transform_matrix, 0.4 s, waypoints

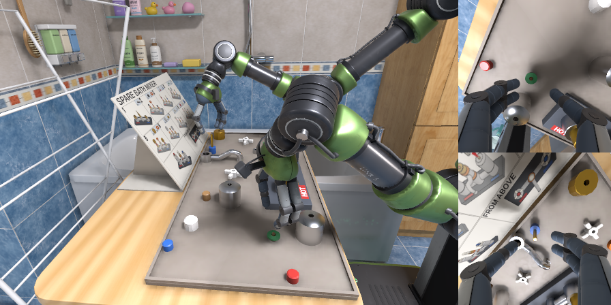R 726 -170 109, 0 0 -100, -67 -74 0, 53, tips 0 -36 145, 12 34 147, -12 34 147. L 530 227 78, 0 0 -100, 47 -88 0, 48, tips 0 33 145, 12 -32 147, -12 -32 146. Base. Camera 567 650 406, 11 -90 -43, -99 -11 -3
right matrix: 0.740 -0.672 -0.003 0.726 -0.672 -0.740 0.000 -0.170 -0.002 0.002 -1.000 0.109; gripper: 0.053; thumb: 0.000 -0.036 0.145; index: 0.012 0.034 0.147; middle: -0.012 0.034 0.147
left matrix: 0.881 0.474 -0.002 0.530 0.474 -0.881 -0.004 0.227 -0.004 0.002 -1.000 0.078; gripper: 0.048; thumb: 0.000 0.033 0.145; index: 0.012 -0.032 0.147; middle: -0.012 -0.032 0.146
base: 0.000 0.000 0.000

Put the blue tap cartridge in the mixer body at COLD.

right matrix: 0.741 -0.672 -0.003 0.727 -0.672 -0.741 0.001 -0.172 -0.003 0.001 -1.000 0.109; index: 0.012 0.035 0.147; middle: -0.012 0.035 0.147
left matrix: 0.884 0.468 0.000 0.531 0.468 -0.884 -0.001 0.233 0.000 0.000 -1.000 0.060; index: 0.012 -0.032 0.146
base: 0.000 0.001 0.000
